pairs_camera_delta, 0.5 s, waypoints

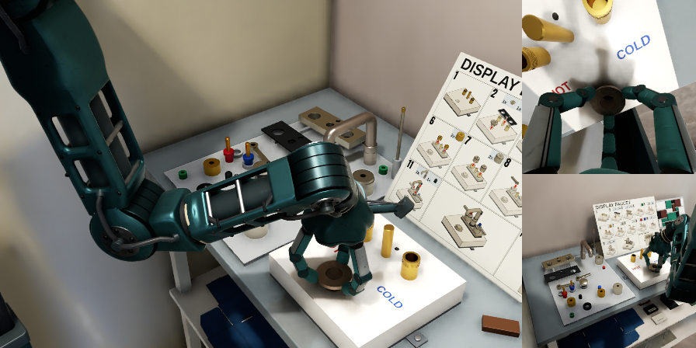R 109 146 852, 4 80 60, -46 55 -70, 45, tips 0 -31 152, 27 15 151, -27 15 152. Base. Camera 693, -4 -80 -59

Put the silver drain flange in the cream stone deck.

position x=+0 y=+8 z=+6 grip=-15 thumb thumb_x=+0 thumb_y=+19 thumb_z=-8 index index_x=-22 index_y=-13 index_z=-10 middle middle_x=+22 middle_y=-15 middle_z=-11 | base forward=+0 left=+0 turn_left=+0.0
